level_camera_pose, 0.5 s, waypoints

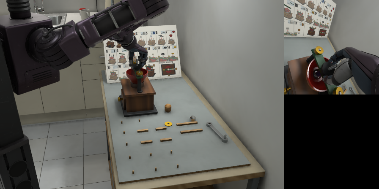R -22 446 1127, 0 100 0, 74 0 67, 35, tips 12 14 104, 20 62 105, 6 61 105, -8 34 54, -18 33 49. Base. Camera 656, 0 46 89, 100 0 0
R495612532500600500574500567035t500500500i500500500m500500500r500500500l500500500 B500500500

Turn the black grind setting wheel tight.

R495611532500600500593500536019t504525493i499487497m499487496r500500496l500500497
